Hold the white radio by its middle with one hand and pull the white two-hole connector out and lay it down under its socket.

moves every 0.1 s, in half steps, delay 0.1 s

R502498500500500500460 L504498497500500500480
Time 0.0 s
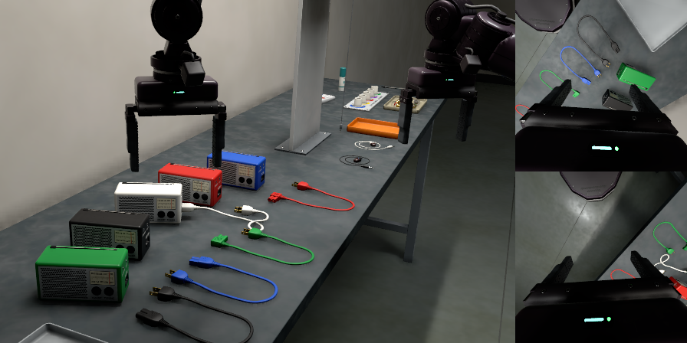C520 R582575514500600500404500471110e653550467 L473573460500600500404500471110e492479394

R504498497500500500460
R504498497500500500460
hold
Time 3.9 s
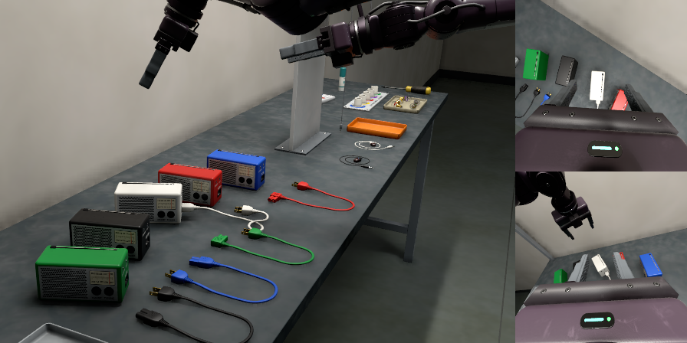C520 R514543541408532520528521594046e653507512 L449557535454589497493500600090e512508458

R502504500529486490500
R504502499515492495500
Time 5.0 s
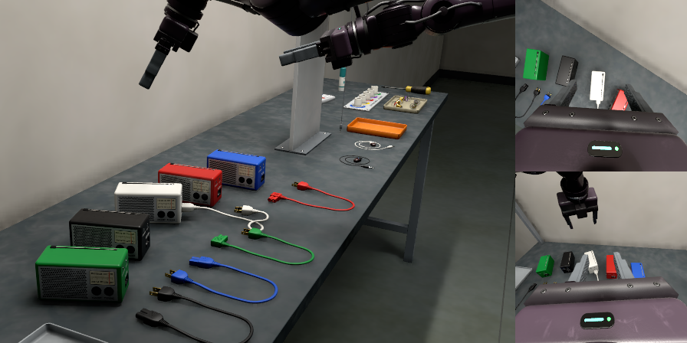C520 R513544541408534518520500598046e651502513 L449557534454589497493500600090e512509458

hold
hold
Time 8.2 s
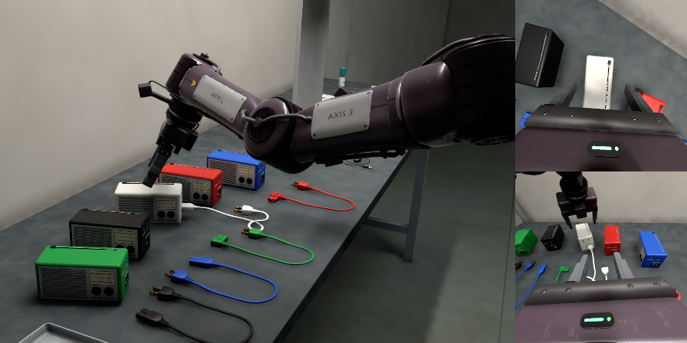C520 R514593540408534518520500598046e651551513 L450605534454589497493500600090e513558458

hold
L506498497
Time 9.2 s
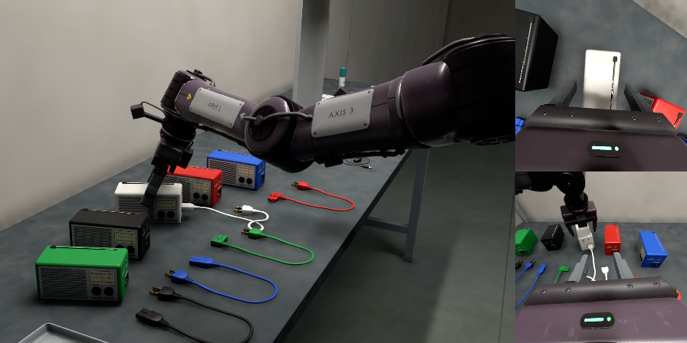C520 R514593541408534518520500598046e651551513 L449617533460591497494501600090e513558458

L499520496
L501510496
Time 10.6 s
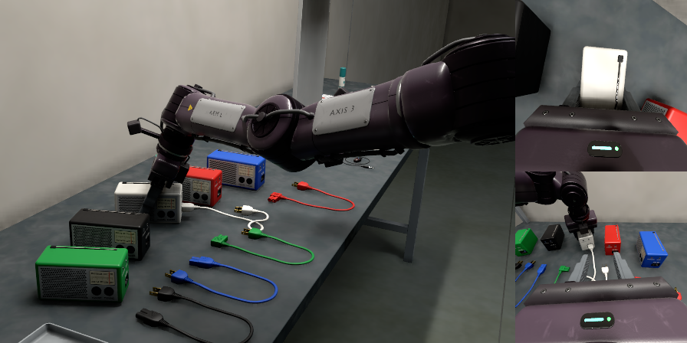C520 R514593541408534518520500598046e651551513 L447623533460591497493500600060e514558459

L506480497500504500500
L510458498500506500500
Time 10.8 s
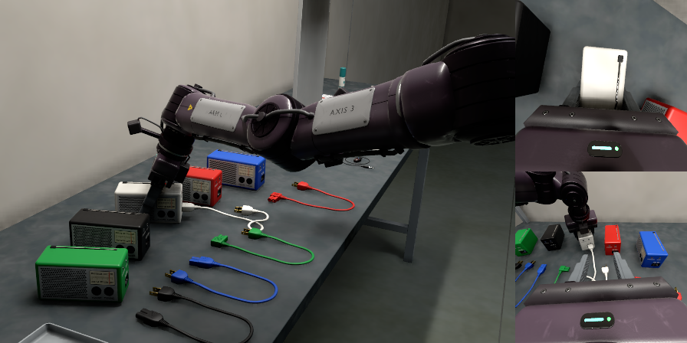C520 R514593541408534518520500598046e651551513 L447623533460592497494500600060e514558459

L520432500502508500500
R506496497 L536420505500510500500
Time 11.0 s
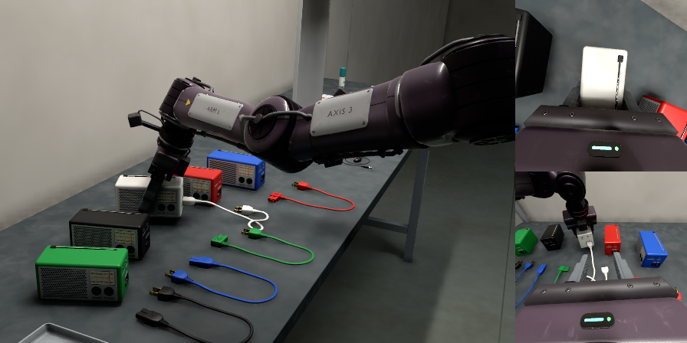C520 R514593541408534518520500598046e651551513 L448618533460592499497500600060e513558458

L551424508500512500500
L566436516500512500500
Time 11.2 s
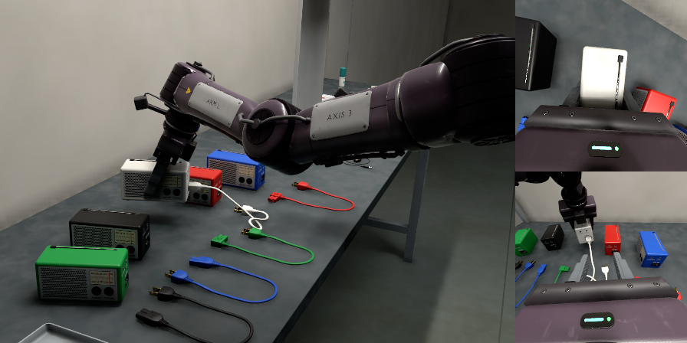C520 R514593540408534518520500598046e651551513 L452609534459591501501500600060e512558457

L577452520500512498500
L584466522500514498500
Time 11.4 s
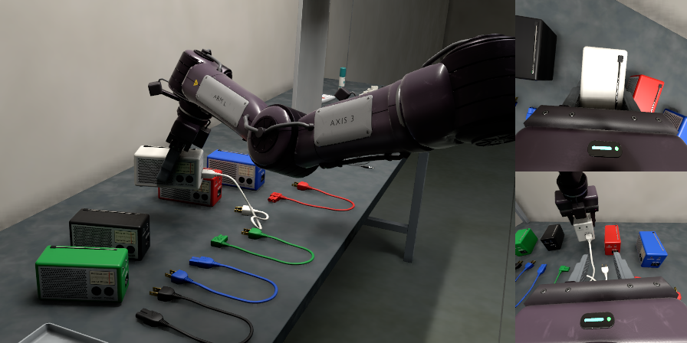C520 R514593541408534518520500598046e651551513 L459603536459591503506499600060e514560458

L590478521498514500500
L588486522498512500500
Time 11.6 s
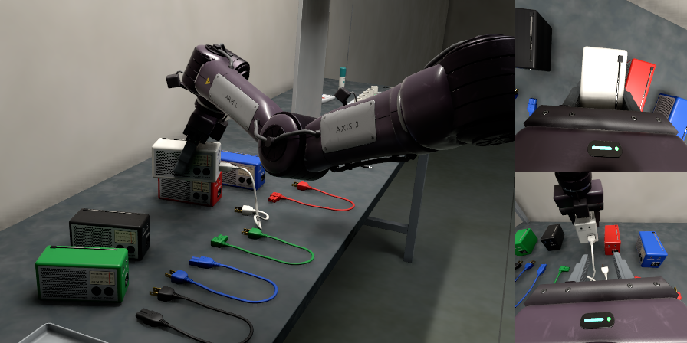C520 R514593541408534518520500598046e651551513 L468601539460591505511500599060e518563460

L579494519500510500500
L564498514500508500500
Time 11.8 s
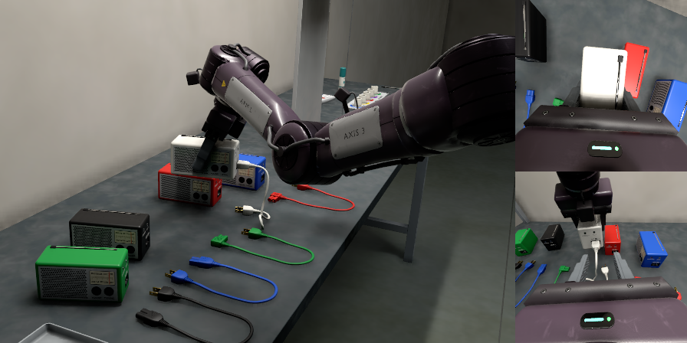C520 R514593541408534518520500598046e651551513 L477600542460591506516500599060e523566463

L544500508500506500500
L525498503
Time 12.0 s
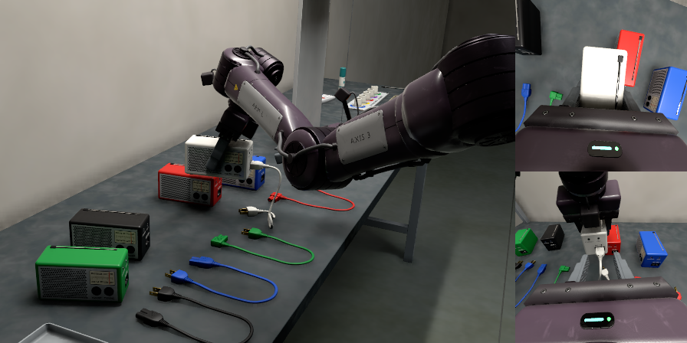C520 R514593541408534518520500598046e651551513 L483600543460591507518500598060e527568464

L514496499
hold
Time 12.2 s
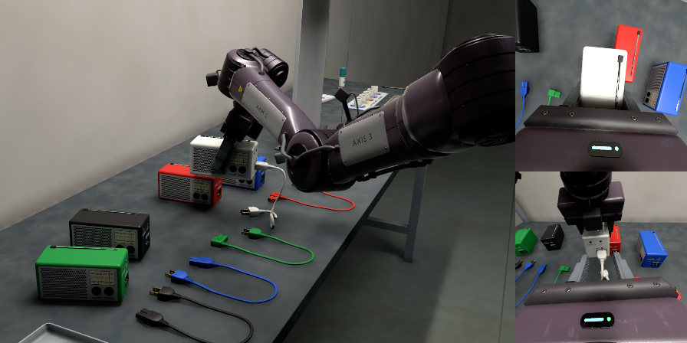C520 R514593540408534518520500598046e651551513 L484601544460591508519500598060e528569464

L504494497500502500500
L504494497
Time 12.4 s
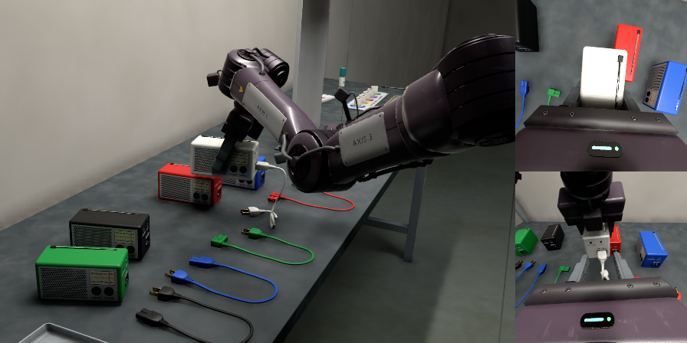C520 R514593540408534518520500598046e651551513 L484601544460591508519500598060e528569464

hold
hold
R494502499
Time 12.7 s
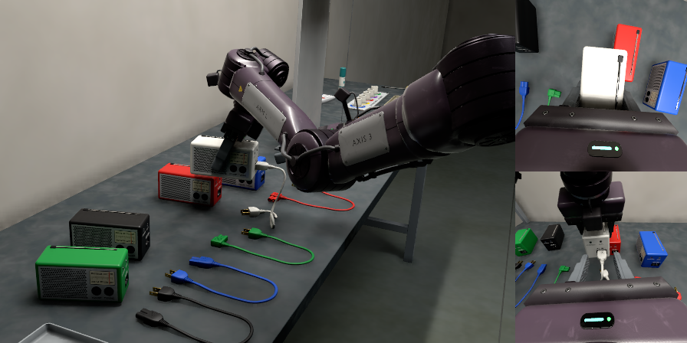C520 R514593541408534518520500598046e651551513 L484601544460591508520500598060e528569464

R486508503
R478516502
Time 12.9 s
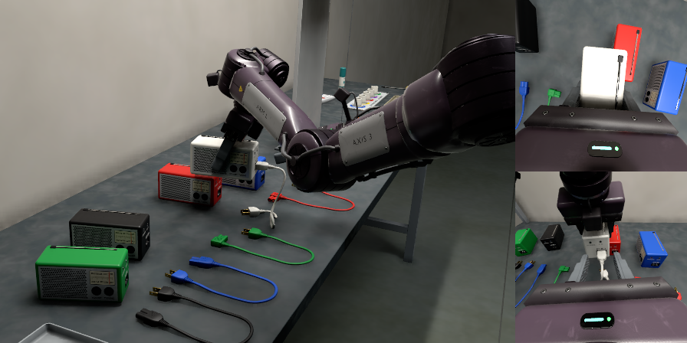C520 R513593541408534519520500598046e650551513 L484601544460591508520500598060e528569464

R472522503
R474520503
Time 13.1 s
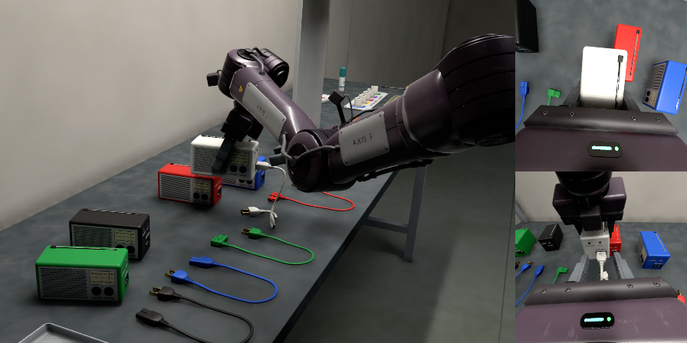C520 R510595541408534518520500598046e647552511 L484601544460591508520500598060e528569464

R482516501
R490510502
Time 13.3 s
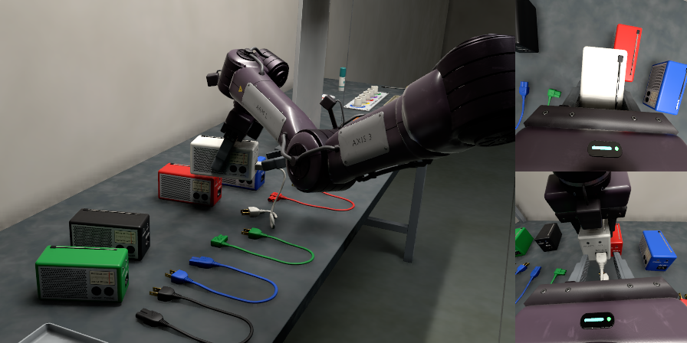C520 R507598542408534518519500598046e642553509 L484601544460591508520500598060e528569464

R496504499
hold
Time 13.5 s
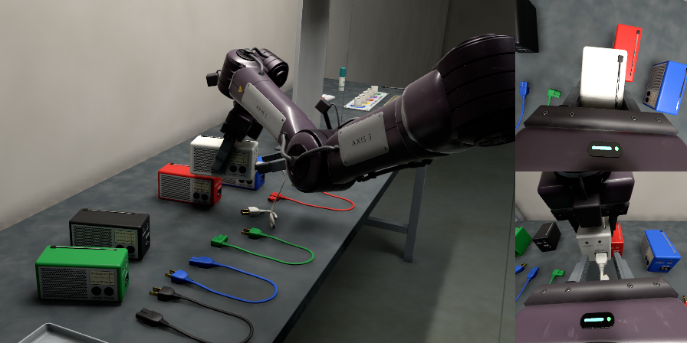C520 R505600542408534518519500598046e640554507 L484601544460591508520500598060e528569464

R504498497
hold
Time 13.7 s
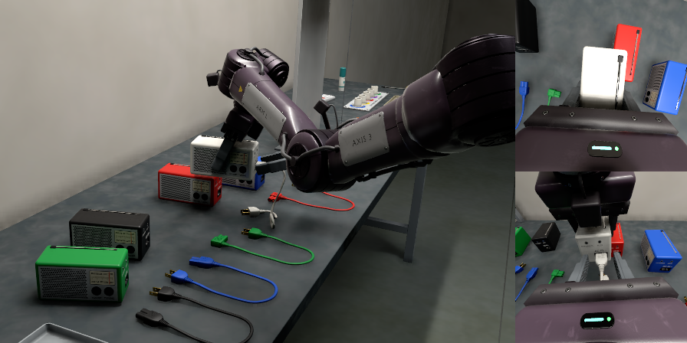C520 R505600542408534518519500598046e639554507 L484601544460591508520500598060e528569465

hold
R504498497500500500460
R504498497500500500460
R504496497500500500460
hold
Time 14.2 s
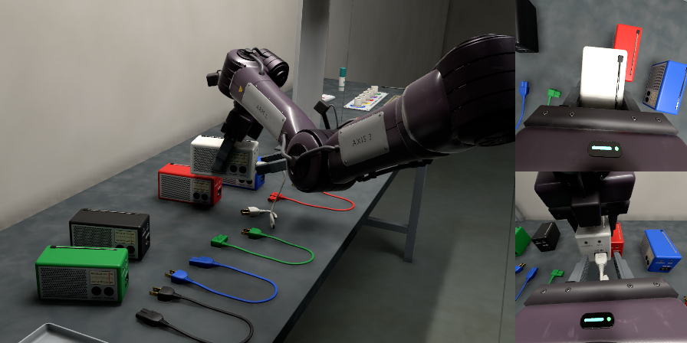C520 R505600542408534518520500598046e639554507 L484601544460591508520500598060e528569464

R504496497500500500465
hold
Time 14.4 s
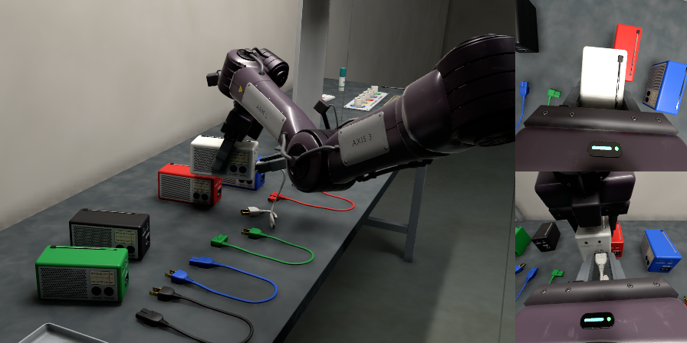C520 R505600542408534518520500598022e639554507 L484601544460591508520500598060e528569464

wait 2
R506498497
R507498497
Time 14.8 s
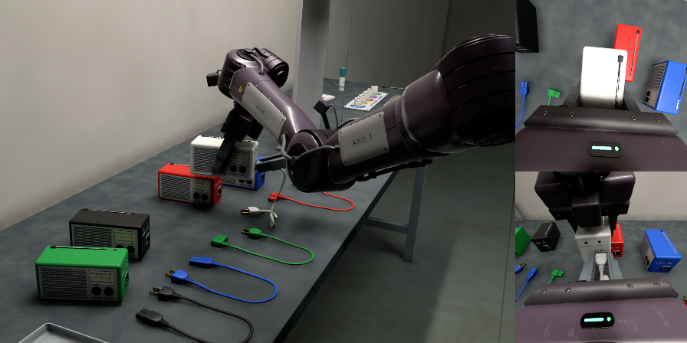C520 R505600542408534518520500598021e639554507 L484601544460591508520500598060e528569464

R513498495
R521498494
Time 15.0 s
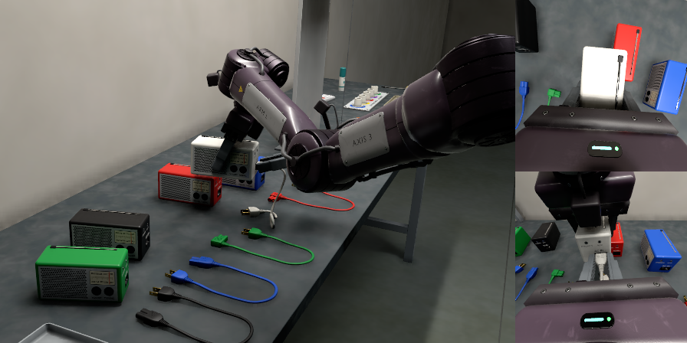C520 R505600542408534519520500598021e639554507 L485601544461592508520500598060e528569465

R529498492
R537498491
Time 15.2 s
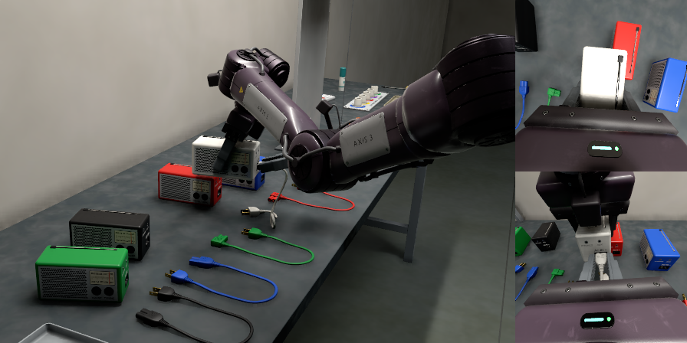C520 R506600542408534519520500598021e641554508 L485601544461592508521500598060e529569465

R537500491 L489492494
R528504497 L480492490500494502500
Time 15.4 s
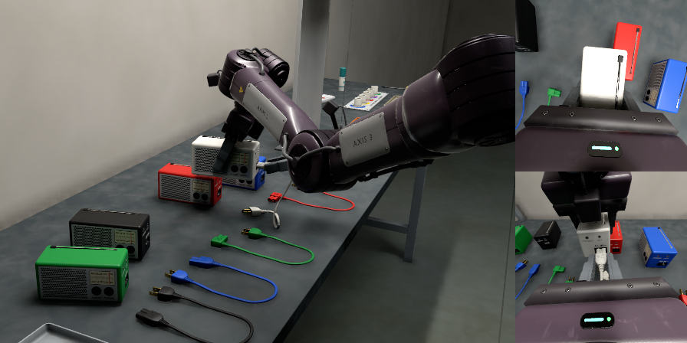C520 R510600541408534519520500598021e644554509 L484601544461592508520500598060e529569465

R513510502 L462492483500492500500
R505522505 L437492478502490500500e460476485
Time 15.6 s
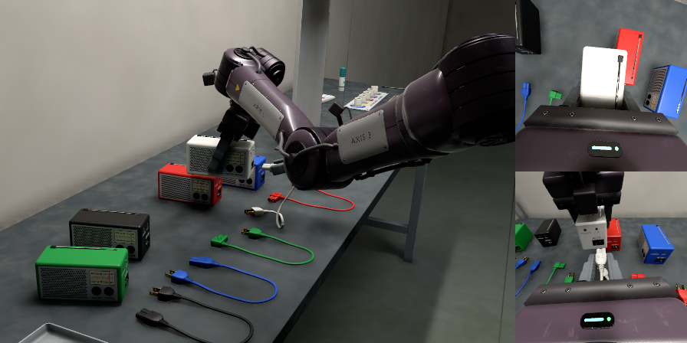C520 R512601542408534518520500598021e647554511 L481600543460591507517500598060e527568464

R502526508 L419498471502488500500e451470481
R500528510 L415506470500488500500e449464481
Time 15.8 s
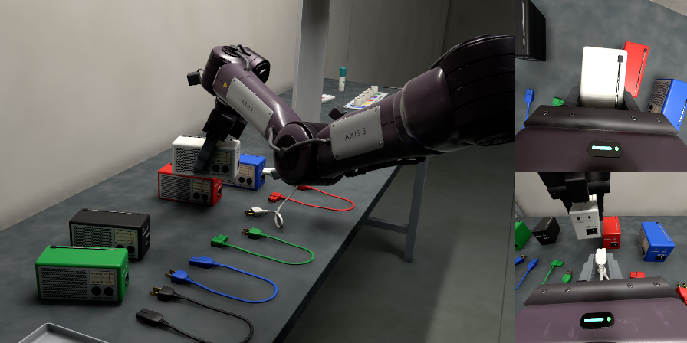C520 R512604543408534518519500598021e647555510 L473600541460592505513500599060e523566463

R500528510 L417518471500486500500
R498526511 L423534472500486500500
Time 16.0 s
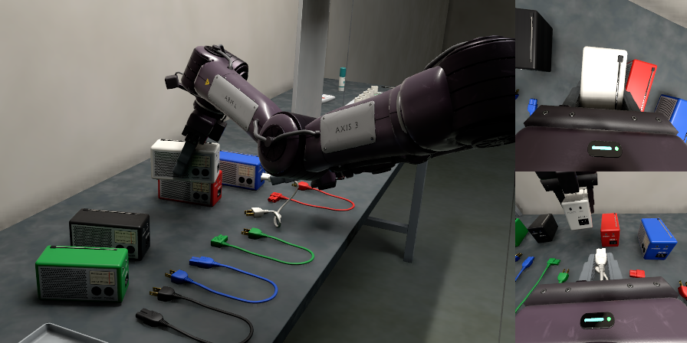C520 R512608544408534518519500598021e645557509 L462602538460592503508500600060e518563460

R498524509 L436550476500486502500
R499520504 L453560481502488502500
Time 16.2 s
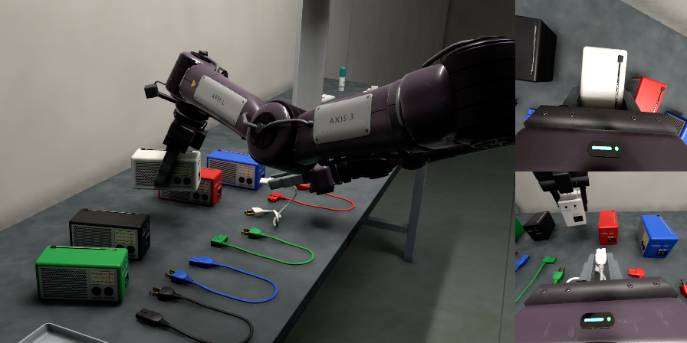C520 R511611545408534518519500598021e643559507 L454607535461592500502501600060e514559458

R503512504 L473558487502490502500
R504506501 L488550492500492502500
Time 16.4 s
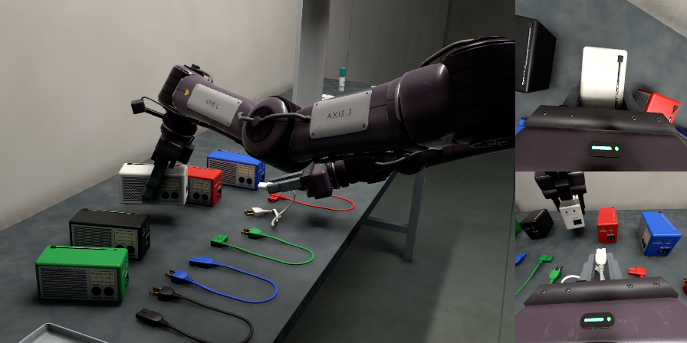C520 R511613546408534518519500598021e641560506 L449615533460592499498500600060e512558458

R504502499 L501536496500494502500
R504500497 L507522497
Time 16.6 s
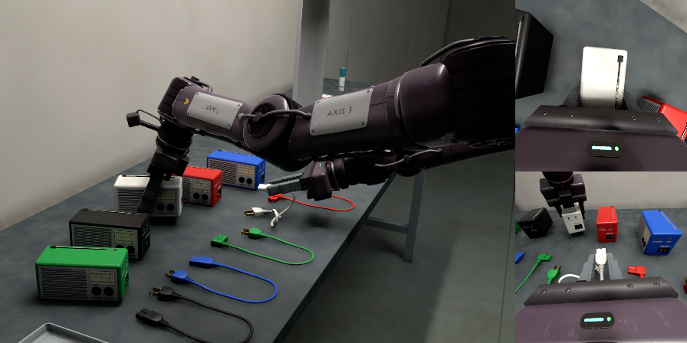C520 R511614546408534518519500598021e640560505 L447621533460592498495500600060e513557458

L507510497500498500500
L507500497
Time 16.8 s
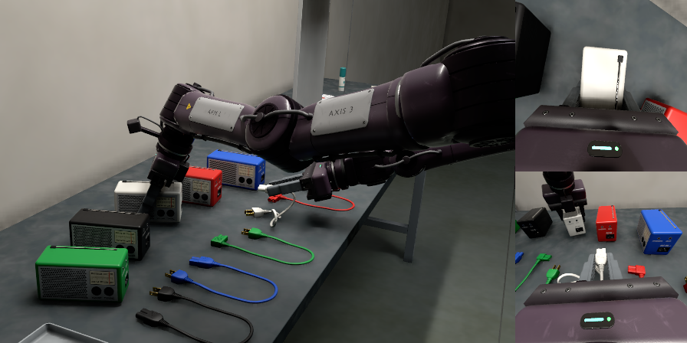C520 R511614546408534518520500598021e640561505 L447623533460591497494500600060e513558459

hold
L507496495
